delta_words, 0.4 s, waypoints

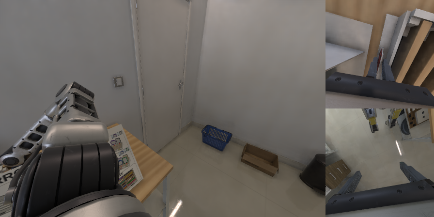R 296 157 -20, 0 100 0, -57 0 82, 110. L -500 510 274, 0 100 0, -73 0 68, 14. Base. Head 55 25. Camera 561, 0 42 91, 100 0 0

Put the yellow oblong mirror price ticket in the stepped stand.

L right 4 up 40 away 5 B500500500
